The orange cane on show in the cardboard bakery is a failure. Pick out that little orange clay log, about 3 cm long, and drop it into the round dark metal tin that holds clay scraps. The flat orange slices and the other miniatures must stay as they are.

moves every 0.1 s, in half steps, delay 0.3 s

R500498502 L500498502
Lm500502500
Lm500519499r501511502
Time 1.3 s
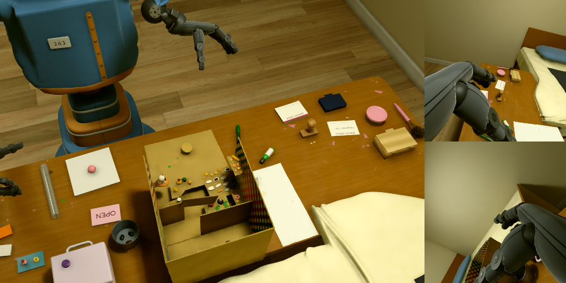C553 R382742410599486508509506401096t517487622i529606624m506607625r482607621e314777500 L512721492547566442422500437096t517513622i529394624m506393625r482393621e503641550

Lm500544486r504542495
Li500501500m500556464r505564468
Lm500544457r504554450
Lm500521467r501527455
hold
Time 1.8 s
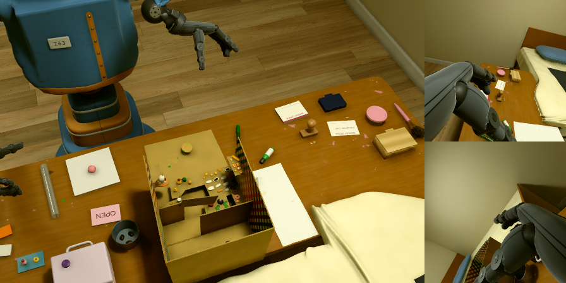C553 R382743410599486508509506401096t517487622i529606624m506607625r482607621e314777500 L512721492547566442422500437087t517513622i529394624m506424618r484420621e503641550

Lm500502493r500501492
Lm500500495r500500495
L500496502498500500500r500499496
L503494504494496501500
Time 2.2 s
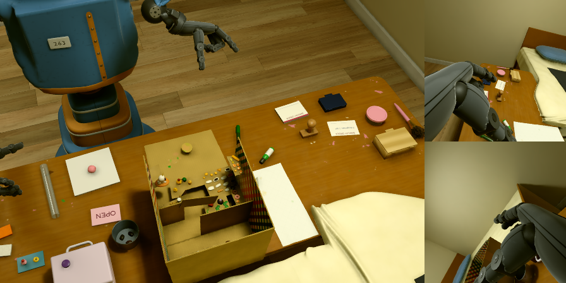C553 R382743410599486508509506401096t517487622i529606624m506607625r482607621e314777500 L512721492547566442422500437070t517513622i529395624m506456579r487461571e503641550

L513488506488492502500
L523482507480488501500
L531478512471482502500
L536474515463478505500e517506543
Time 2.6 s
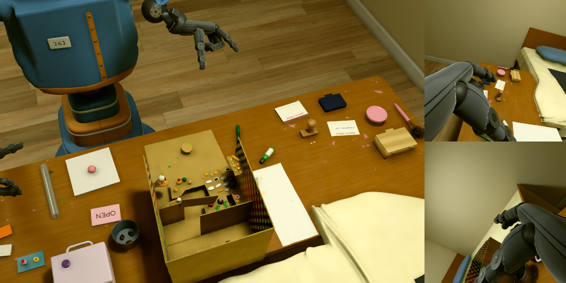C553 R382743410599486508509506401096t517487622i529606624m506607625r482607621e314777500 L513720492548565441423498436071t517513622i529395624m506456575r487460567e503641550

L544472518457474506500e517510551
L549470525451470508500e523518557
L553472529442466510500e528526564
L556476534438462512500e530534566
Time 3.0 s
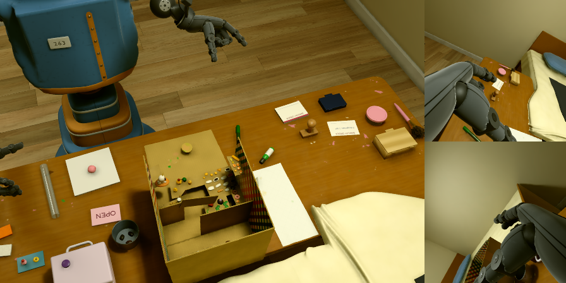C553 R382743410599486508509506401096t517487622i529606624m506607625r482607621e314777500 L522714495556549433436476427071t517513622i529395624m506456575r487460567e508644561

L558482536434460513500e532544567
L554488537429460515500e532552567
L550496537427458519500e532562563
L544508532425458520500e533572555
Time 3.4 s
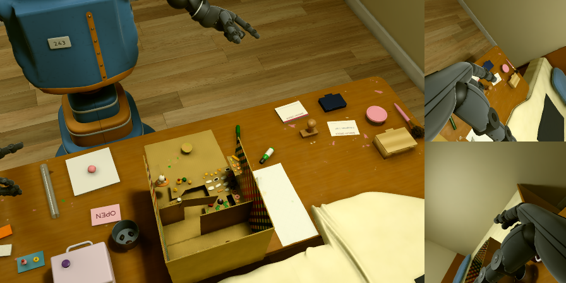C553 R382743410599486508509506401096t517487622i529606624m506607625r482607621e314777500 L533709500569527433456442431071t517513622i529395624m506456575r487460567e512648573

L539518523422458522500e532580547
L528526514422460526500e531588536
L518534502421462530500e531594524
R498496502 L508538489423464532500e529596510
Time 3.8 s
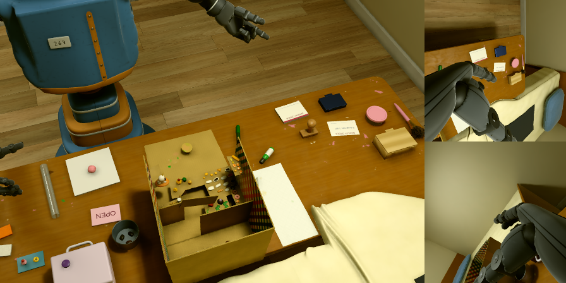C553 R382743410599486508509506401096t517487622i529606624m506607625r482607621e314777500 L545709508586505449485407465071t517513622i529395624m506456575r487460567e520662587

L497540473427466533500e529596494
L485538460429470535500e525594479
L475532446431474535500e523588467
L464524435435480536500e518582454
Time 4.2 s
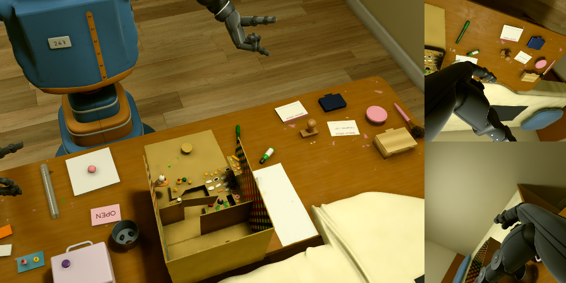C553 R382742410599486508509506401096t517487622i529606624m506607625r482607621e314777500 L549718506597505477512405529071t517513622i529395624m506456575r487460567e527687593

L453518427439484534500e516574444
L446510422443486535500e512562437
L440498419447490533500e509548433
L438492421452494530500e505538432
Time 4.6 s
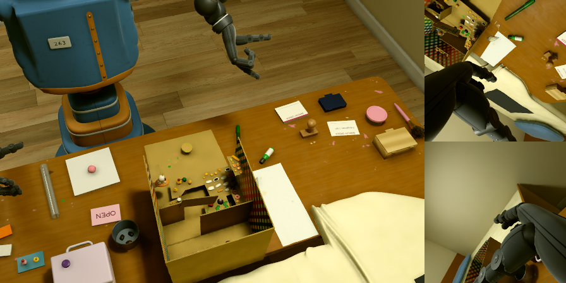C553 R382742410599486508509506401096t517487622i529606624m506607625r482607621e314777500 L543725495597521486524432569071t517513622i529395624m506456575r487460567e531701587

L435486427456498528500e500528436
L436482433462500527500e498520437
L439478441467500524500e498512441
L444478450471502518500e497508449
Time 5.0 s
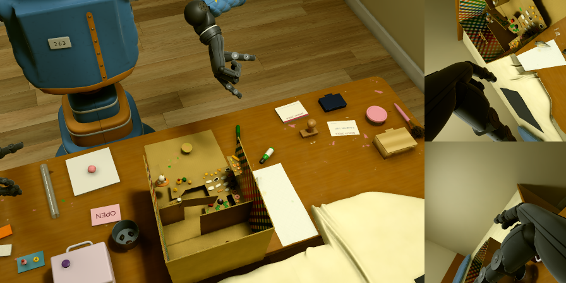C553 R382742410599486508509506401096t517487622i529606624m506607625r482607621e314777500 L530725477591538482531470590071t517513622i529395624m506456575r487460567e533712572

L449478459476504515500e496504457
L458480468482504514500e495502463
L469484476487502510500e496500469
L478490485491502507500e497500479
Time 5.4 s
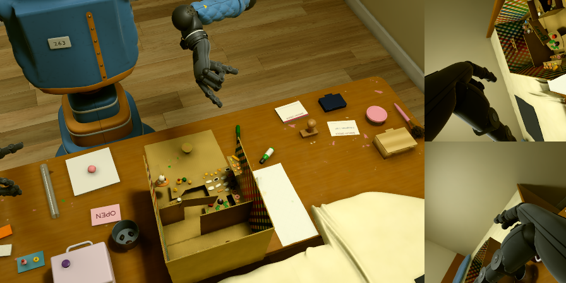C553 R382742410599486508509506401096t517487622i529606624m506607625r482607621e314777500 L516721463583548470534500594071t517513622i529395624m506456575r487460567e532715557

L487492494e498500488
L496494501498500502500
L500498502
hold
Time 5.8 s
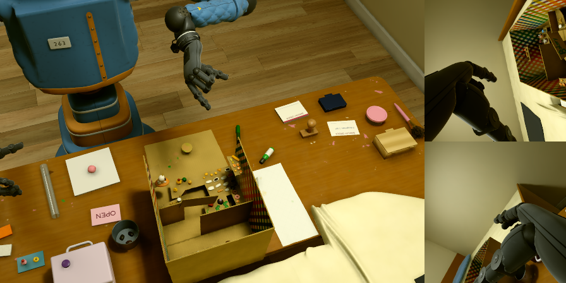C553 R382743410599486508509506401096t517487622i529606624m506607625r482607621e314777500 L511719459579550466535508593071t517513622i529395624m506456575r487460567e531715553

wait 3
L497494504
L497494506
hold
hold
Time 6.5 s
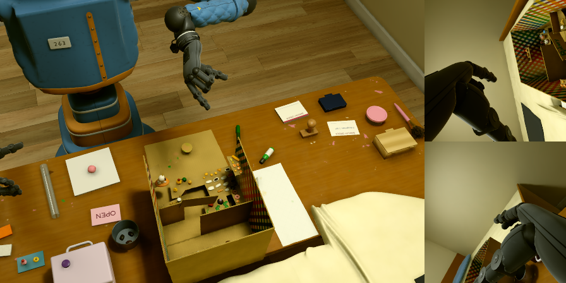C553 R382742410599486508509506401096t517487622i529606624m506607625r482607621e314777500 L511719458579550465535509593071t517513622i529395624m506456575r487460567e531715553

hold
L494510485498496500500t500496501i499509501
L490522466496488501500t500490502i499515502
L488538456491482505500t500489501i499516501
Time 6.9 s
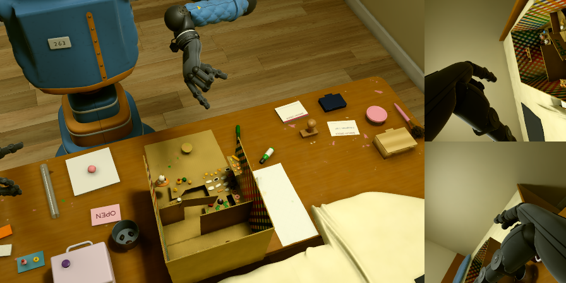C553 R382742410599486508509506401096t517487622i529606624m506607625r482607621e314777500 L511719459579550466535509593071t517513622i529395624m506456575r487460567e531715553

L490550456487476506500t500489500i499513500
L493560463487470506500t500488500i499511500
L498562467487468506500t500487500i499512500
L501562474485468506500t500486500i499512500
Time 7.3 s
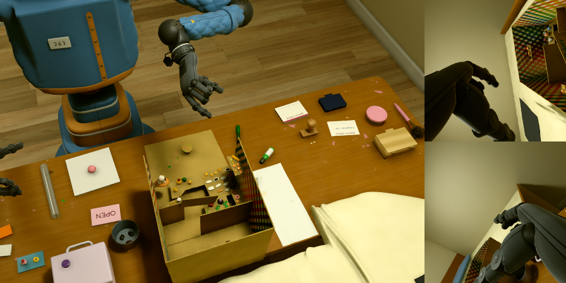C553 R382743409599486508509506401096t517487622i529606624m506607625r482607621e314777500 L509725451581551472525514596053t517503624i527411625m506456575r487460567e528720545

L505562478485468506500t500488500i499512500
L508562483485468506500t500490500i499511500e466536469
L512560485487470506500t500492500i500505500
L515558490489474505500t500492500i500505500
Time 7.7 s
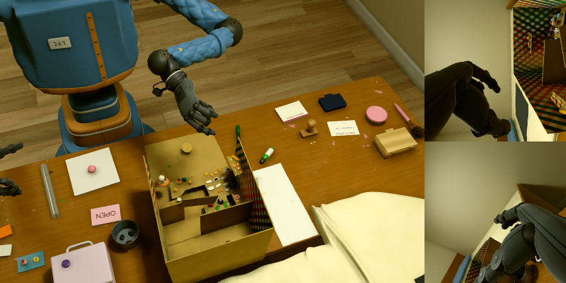C553 R382742410599486508509506401096t517487622i529606624m506607625r482607621e314777500 L510742444584554488497526597028t517486623i526427625m506456575r487460567e519734532

L517554492489476505500t500498500i500502500
L521548495489480505500t500495499i499510498m500500499r500500499
L521542497492484503500t500499500i500501500m500500501r500499500
L518532500496490501500t500496500i500499500r500499500
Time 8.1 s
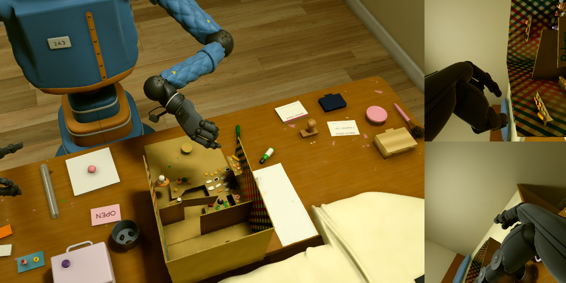C553 R382743410599486508509506401096t517487622i529606624m506607625r482607621e314777500 L513753442583556500478533592017t517478624i525433625m506456575r487460567e514739529

L512524502498494502500t500499500i500499500m500500501r500500501
L508512501498496502500t500490498i499510497m500500498r500500498
Lt500499500i500499500m500500499r500501500
Lt499499501
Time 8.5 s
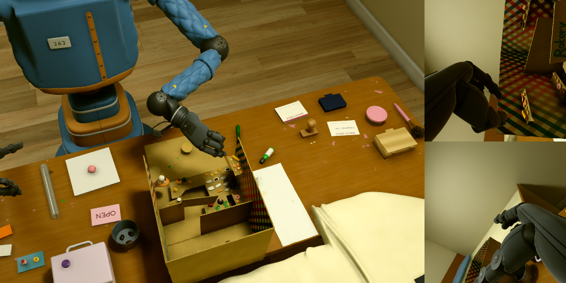C553 R382743410599486508509506401096t517487622i529606624m506607625r482607621e314777500 L517762441581558506467537587013t517475623i525436625m506456575r487459567e510744528

Lt500503501m500500501r500500501
hold
hold
hold
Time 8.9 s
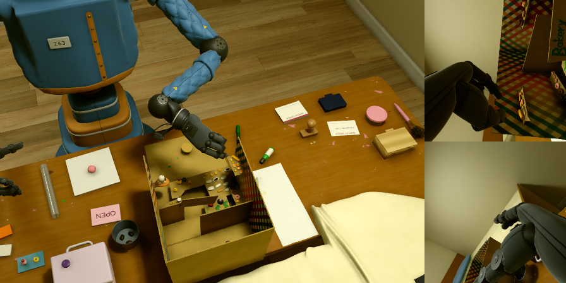C553 R382742410599486508509506401096t517487622i529606624m506607625r482607621e314777500 L517764441581559506466537587010t517472623i525436624m506456574r487460567e510744528

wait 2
L508504503503498494500
L515512506506496487500
L519518507511496481500
L519520507513496478500e493500489
L519520507511494477500e492500487
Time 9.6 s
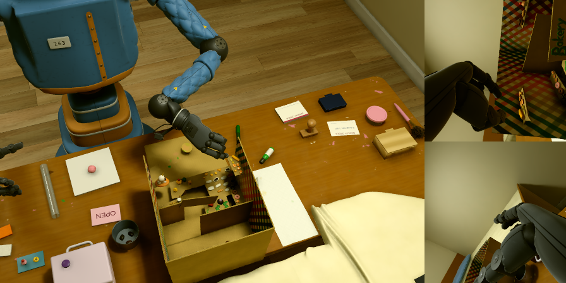C553 R382742410599486508509506401096t517487622i529606624m506607625r482607621e314777500 L518764441582557507466537587011t517473623i525435625m506456575r487460567e510744528

L519520507511494481500
L517520506508496487500
L515520506505498493500
L511518506503500496500
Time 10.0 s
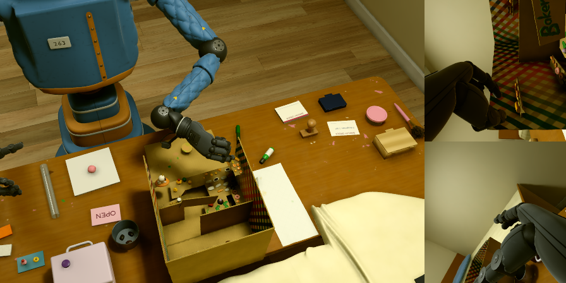C553 R382743410599486508509506401096t517487622i529606624m506607625r482607621e314777500 L523768443589543515468535588011t517473623i525435625m506456575r487460567e509745526

L508514503
L506510503
L502508502
hold
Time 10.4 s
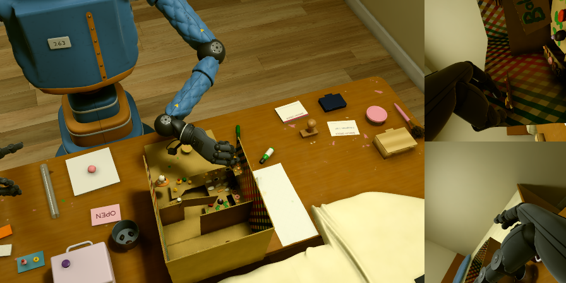C553 R382742410599486508509506401096t517487622i529606624m506607625r482607621e314777500 L527773444592536518469533589011t517473623i525435625m506456575r487460567e507746526

hold
hold
hold
L499498504
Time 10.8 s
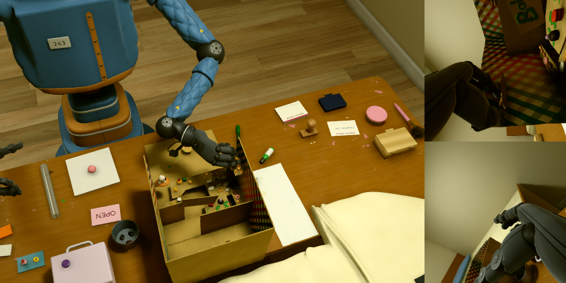C553 R382742410599486508509506401096t517487622i529606624m506607625r482607621e314777500 L527775444592536518469533589011t517473623i525435625m506456575r487460567e507747527

hold
Lt499500500
hold
Lt499500501
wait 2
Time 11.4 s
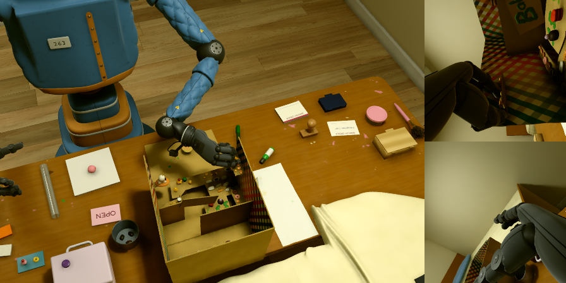C553 R382742410599486508509506401096t517487622i529606624m506607625r482607621e314777500 L527775444591536518469533589011t517473623i525435625m506456575r487460567e507747527

hold
Lt500501500
hold
L499498504496498499500t500493499i499504500
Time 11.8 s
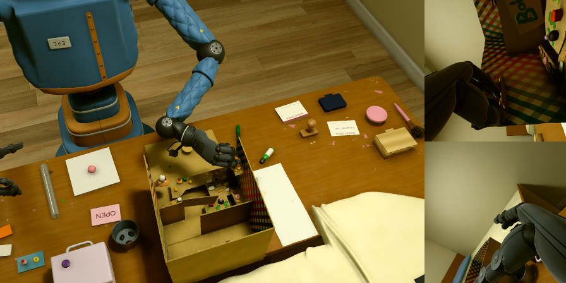C553 R382742410599486508509506401096t517487622i529606624m506607625r482607621e314777500 L527775444591536518469533589010t516472624i525435625m506456575r487460567e507747527

L497498508492498499500
L497500510488498498500
L497500510482496498500t500496500i499505500
L497502510478496495500t500497500
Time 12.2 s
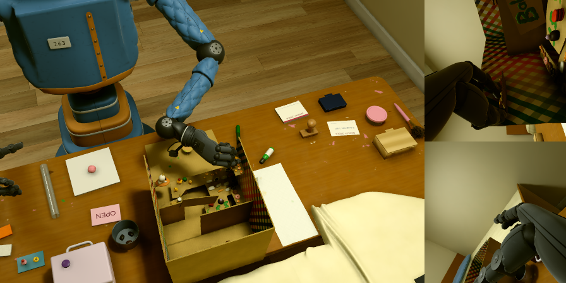C553 R382742410599486508509506401096t517487622i529606624m506607625r482607621e314777500 L527775444591536519468535588007t516470624i525436625m506456575r487460567e507747527

L495502509473498490500t500497500i499505500
L495502509471502490500t501496500i500505500
L495500507475502493500t501500500i500501500
L497500506485502494500t501497499i500504498m500500498r500500498
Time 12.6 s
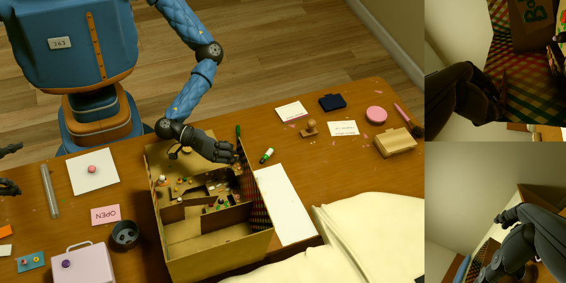C553 R382742410599486508509506401096t517487622i529606624m506607625r482607621e314777500 L526776446592535515468550580000t516464623i525441625m506456575r487460567e506750528

L497500504492502497500i500505498m500500497r500500497
Lt501495499i500507498
Lm500500497r500500497
Lm500500497
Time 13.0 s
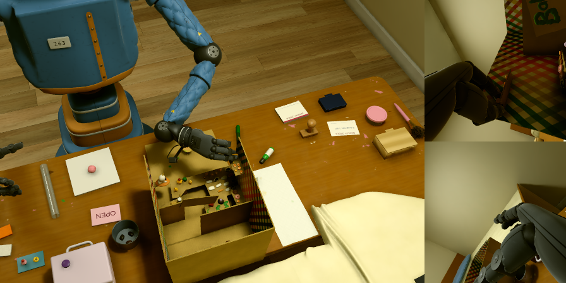C553 R382743410599486508509506401096t517487622i529606624m506607625r482607621e314777500 L525776447594533508472562574000t516463623i524442625m506456573r487460565e505752530

Lr500499498
hold
L500492502
L496482501
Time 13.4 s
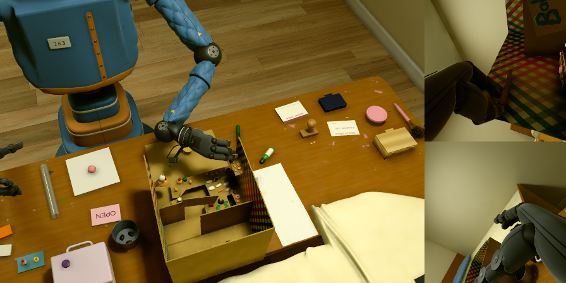C553 R382742410599486508509506401096t517487622i529606624m506607625r482607621e314777500 L525776447594533508472562573000t516463623i524442625m506456570r487460563e505752530

L490464501e507486493
L482448500e511480489
L474432497500504500500
L465422491499508504500
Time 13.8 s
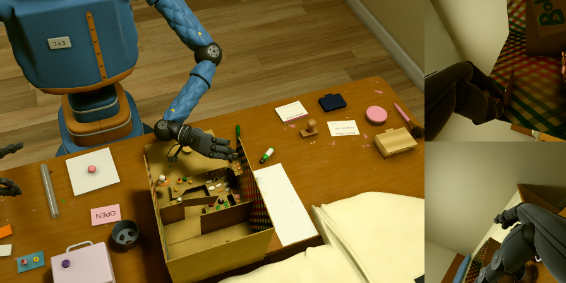C553 R382742410599486508509506401096t517487622i529606624m506607625r482607621e314777500 L524773447594533508472562574000t516463624i524443625m506456569r487459562e506751529

L453414486499510506500
L442412478501512506500
L435418471503514508500e487472458
L430426465503514508500e480472451
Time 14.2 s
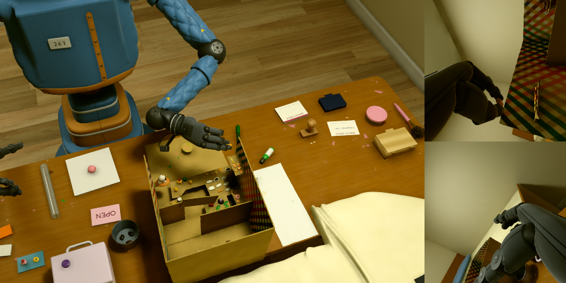C553 R382742410599486508509506401096t517487622i529606624m506607625r482607621e314777500 L517757444593535503474561575000t516463624i524443625m506456569r487459562e508746527

L423438459501516508500e471480448
L417450453501518510500e462486449
L416462449500520512500e454488450
L414474446502520512500e450490453
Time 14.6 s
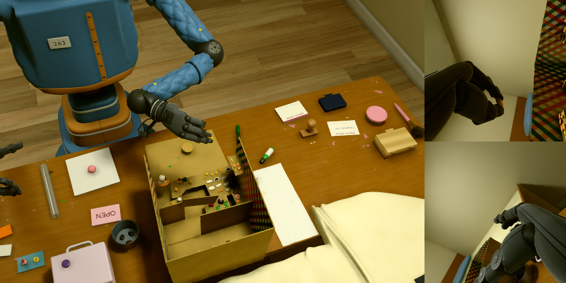C553 R382742410599486508509506401096t517487622i529606624m506607625r482607621e314777500 L504743437591540495478558578000t516463624i524443625m506456569r487459562e506742520

L414490446503520510500e447494457
L415502444501520510500e445498460
L419518445500520512500e446504469
L423530445502520512500e445506475
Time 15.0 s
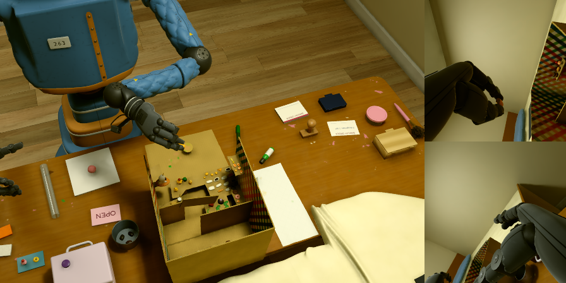C553 R382742410599486508509506401096t517487622i529606624m506607625r482607621e314777500 L482737423585549482486555582000t516463624i524443625m506456569r487459562e493738507

L426544448503520510500e448510481
L432556451501520510500e451514485
L439568456501518510500e455518492
L447576461501518510500e456520496
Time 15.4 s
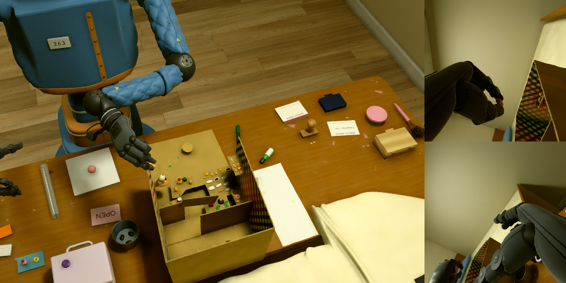C553 R382742410599486508509506401096t517487622i529606624m506607625r482607621e314777500 L467742412578556472492553584000t516463624i524443625m506456569r487459562e484739502

L454584466501516510500e460520501
L464592471501514508500
L471594476499510506500e464514499
L480594483499508504500e467498490
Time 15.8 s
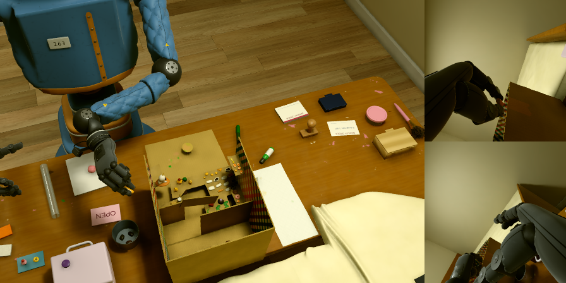C553 R382742410599486508509506401096t517487622i529606624m506607625r482607621e314777500 L452760400569562463500552586000t516463624i524443625m506456569r487459562e471743499

L489586489e467494490
L495574493500502502500e460504497
L499564496
L500554500
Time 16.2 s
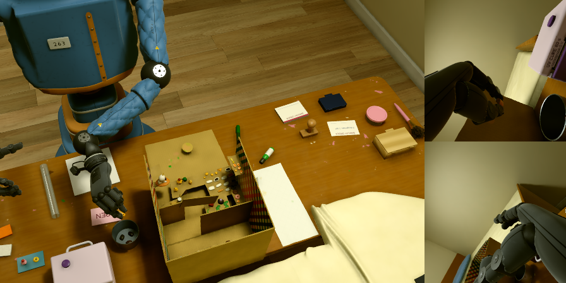C553 R382743409599486508509506401096t517487622i529606624m506607625r482607621e314777500 L447779396566564459504551586000t516463624i524443625m506456569r487459562e465745498

L502546502
L502534502
L502520502
hold
